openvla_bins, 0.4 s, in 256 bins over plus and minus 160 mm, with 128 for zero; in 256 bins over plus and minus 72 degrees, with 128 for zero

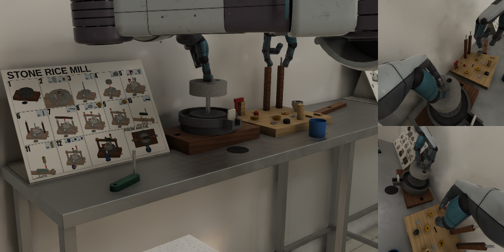R 303 -220 1590, -1 97 25, -98 -5 19, 16, tips 21 33 153, 23 84 155, 9 55 93. L 56 -163 1470, 32 89 32, 9 31 -95, 11, tips 22 -37 153, 23 -82 155, 9 -56 79. Base. Camera 419, 0 -97 -25

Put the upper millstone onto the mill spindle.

128 128 128 128 128 128 34 128 128 128 128 128 128 128 128 128 128 134 129 128 128 128 0 128 128 128 128 128 128 128 128 128 128 128 128
